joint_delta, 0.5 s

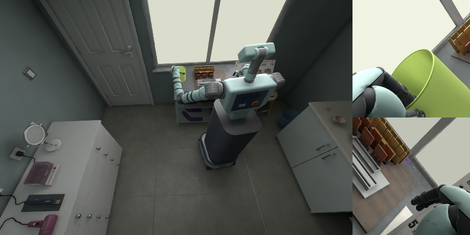R joints 13 -6 -1 127 34 -122 42, 424 -186 946, 0 0 -100, 100 0 0, 81, tips 13 -10 103, 18 89 104, 3 90 105. L joints 26 41 6 88 73 -80 16, 565 392 979, 17 -10 -98, -97 17 -18, 0, tips 13 -31 104, 17 -41 105, 4 -44 104. Torso joints 313. Base. Camera -664 591 1996, 56 -7 -82, -17 -98 -4

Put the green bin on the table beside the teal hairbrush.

R500500500499500501500500 L397445481570426563435500t504480492i499513494m500506498 B500500500
